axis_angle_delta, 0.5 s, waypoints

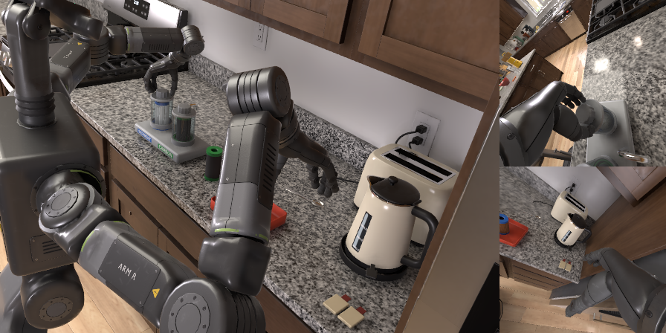R 341 -345 1271, 0 0 -100, 100 0 0, 96, tips 15 -12 123, 21 106 124, 4 106 125, -13 107 122, -28 104 102. L 464 545 1091, 0 0 -100, 63 -78 0, 52, tips 15 -14 125, 21 -80 126, 4 -80 125, -13 -81 122, -28 -82 110. Base. Camera -100 -848 1702, 49 71 -51, 85 -51 11

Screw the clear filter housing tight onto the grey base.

right position: -0.1 0.0 0.0; rotation: 0.96 -0.28 0.05 0.1
left position: 0.0 0.0 0.1; rotation: 0.01 0.01 1.00 8.7; gripper: 5.2; thumb: 0.1 0.0 0.0; index: 0.0 0.0 0.0; middle: 0.0 0.0 0.0; ring: 0.0 0.0 0.0; little: 0.0 0.0 0.0
base: 0.0 0.0 0.0
